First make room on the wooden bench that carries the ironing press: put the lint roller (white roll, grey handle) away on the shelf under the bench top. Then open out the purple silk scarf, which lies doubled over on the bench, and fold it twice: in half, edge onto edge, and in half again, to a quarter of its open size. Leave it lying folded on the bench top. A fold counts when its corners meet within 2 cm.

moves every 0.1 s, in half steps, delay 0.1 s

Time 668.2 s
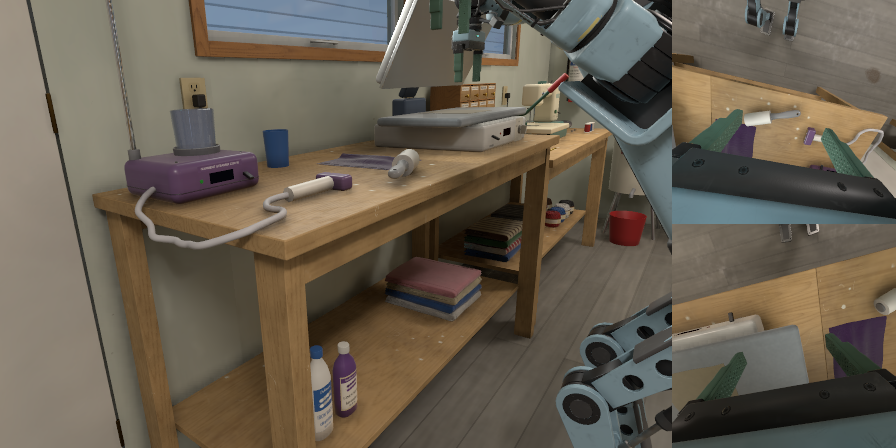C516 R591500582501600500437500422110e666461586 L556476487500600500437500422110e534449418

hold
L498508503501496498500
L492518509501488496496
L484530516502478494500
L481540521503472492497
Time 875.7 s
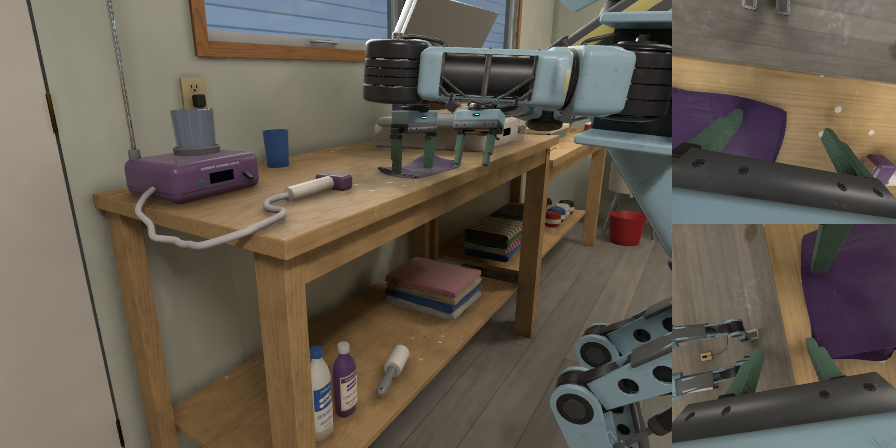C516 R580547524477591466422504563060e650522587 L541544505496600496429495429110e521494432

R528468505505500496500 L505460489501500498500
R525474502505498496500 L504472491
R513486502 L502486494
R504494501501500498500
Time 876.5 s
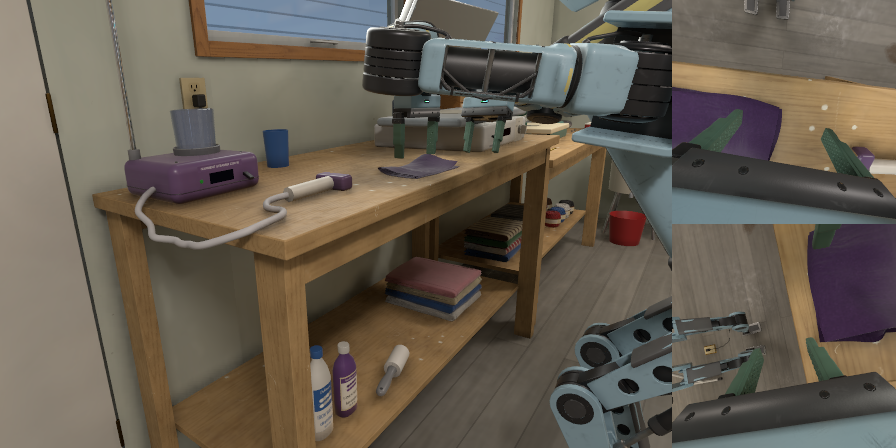C516 R585542524480593469422504563060e650518588 L542538502497600497429496429110e521492430

R519488525496514509522 L492464461504500498500
R535484541494522513500 L488450439502500497500
R547482556492526516519 L487446423502500497500e497478416
R556488564490530515500 L487452416502500497500
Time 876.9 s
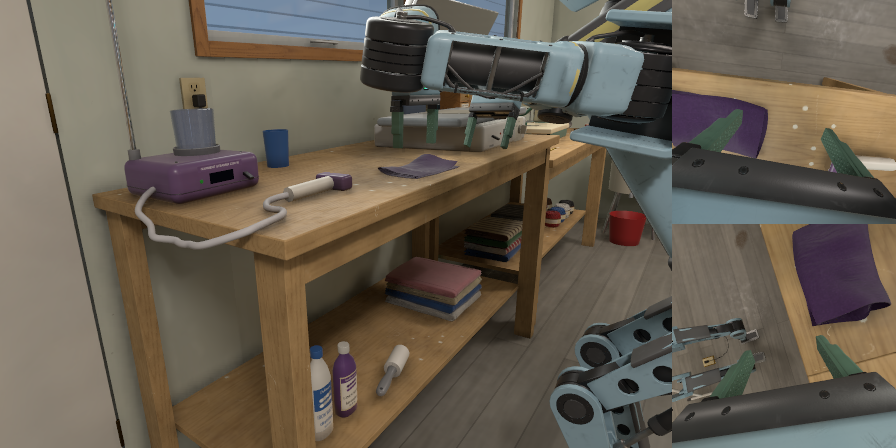C516 R590539531469590469430501572093e660519592 L540530492498600499429498429110e520490422

R556494564491530513510 L487462419
R546498553493524510500 L490474433501500498500
R534500540496518507500 L492482451
R517502521 L495492475
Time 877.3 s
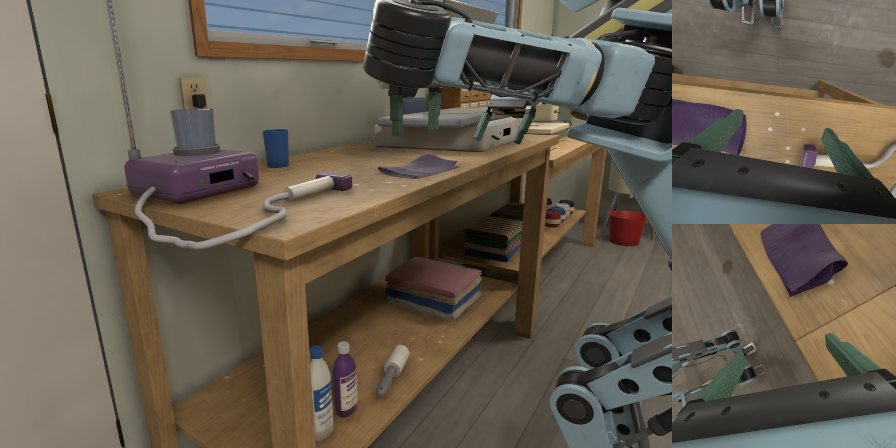C516 R602538545454584472447500585110e691518594 L537522475500600501429500429110e521488402

L498498492498500499500
R499500502
hold
R500500500500502500500
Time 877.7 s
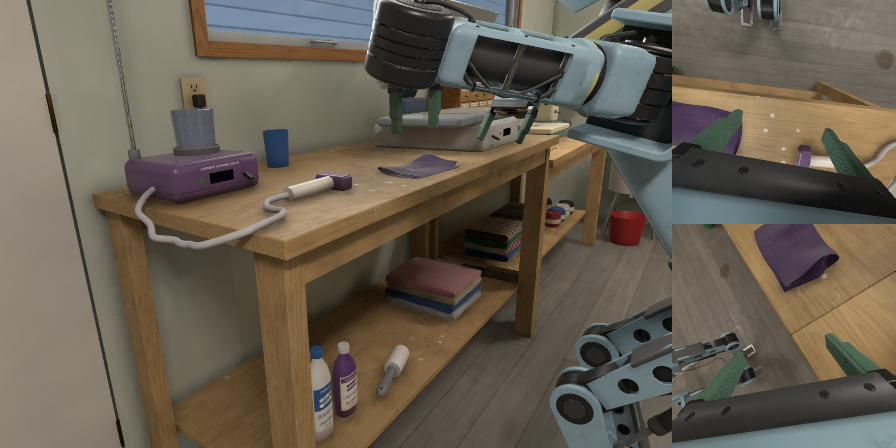C516 R602538546454584472448500585110e692518594 L537521474500600500429500429110e521488401

hold
R500500500
hold
hold
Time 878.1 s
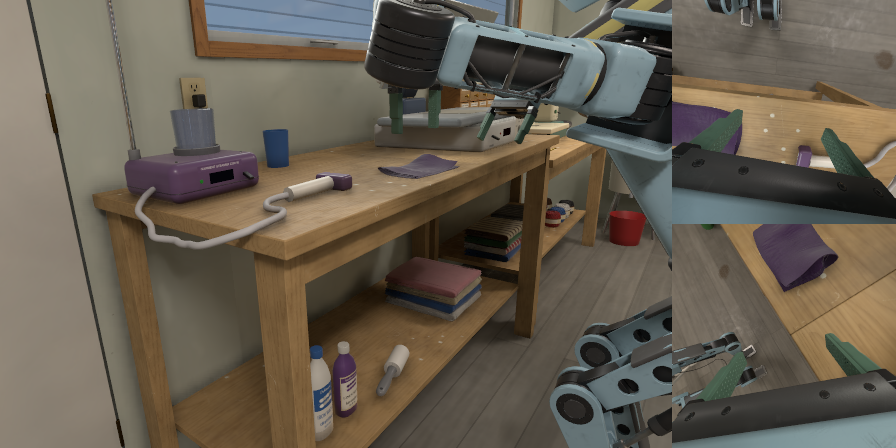C516 R602538546453584472449500586110e692518594 L537521474500600500429500429110e521488401

hold
hold
hold
hold
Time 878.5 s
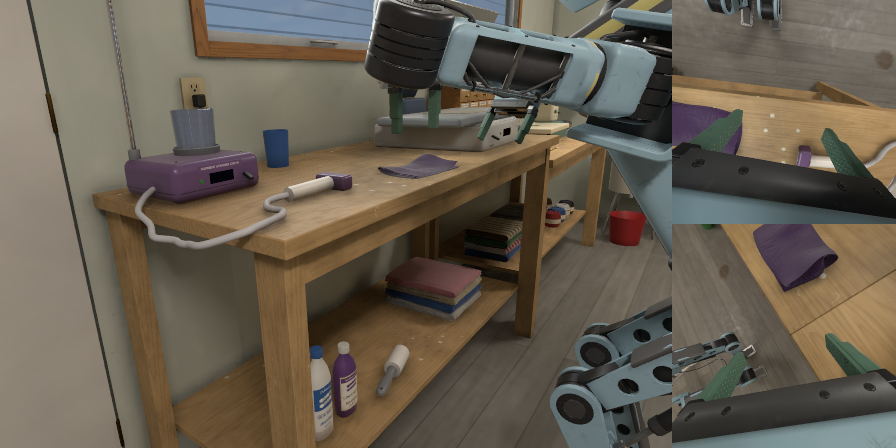C516 R602538546453584472449500586110e692518594 L537521474500600500429500429110e521488401

hold
hold
hold
hold
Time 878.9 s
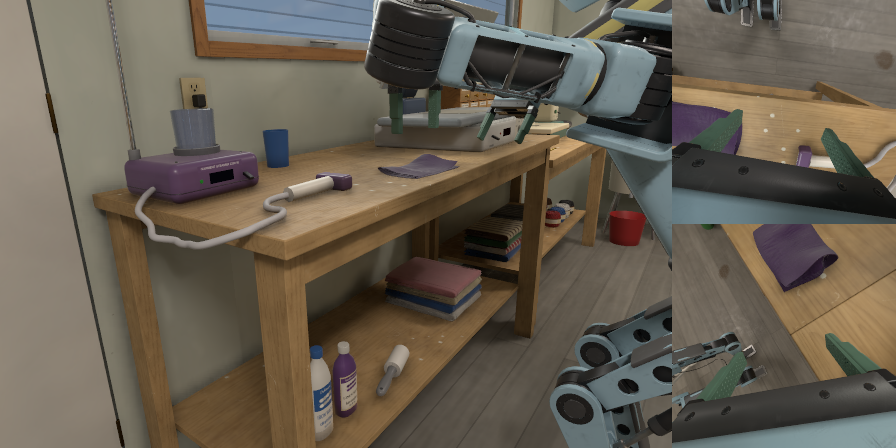C516 R602538545453584472449500586110e692518594 L537521474500600500429500429110e521488401

done
